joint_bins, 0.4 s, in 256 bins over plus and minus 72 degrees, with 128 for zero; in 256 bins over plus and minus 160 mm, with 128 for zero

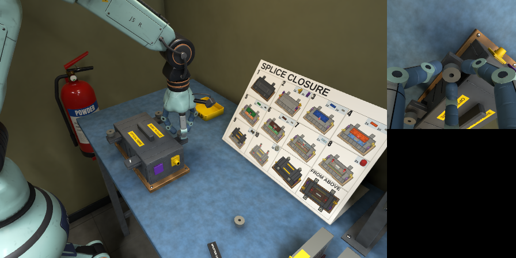R joints 10 16 106 2 49 163, 440 -76 116, 0 1 -100, -99 -11 0, 30, tips 0 -23 146, 20 11 147, -20 12 147. Torso joints 259. Base. Camera 121 -600 581, 46 66 -60, 81 -59 -2

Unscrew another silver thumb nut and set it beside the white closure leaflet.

128 128 128 128 128 132 49 128 130 128 127 127 128 130 127 128 128 128 128 128
